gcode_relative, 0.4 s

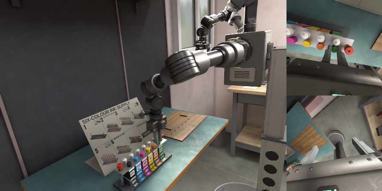R 421 -279 431, 0 -1 -100, -42 -91 1, 110. L 348 547 119, 0 0 -100, -6 -100 0, 19. Base. Camera -133 1209 606, 61 -74 -28, -78 -61 -10

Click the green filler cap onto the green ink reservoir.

T2 G91 G1 X0.2 Y-0.4 Z6.5 A0.1 B0.1 C0.0 S31.9
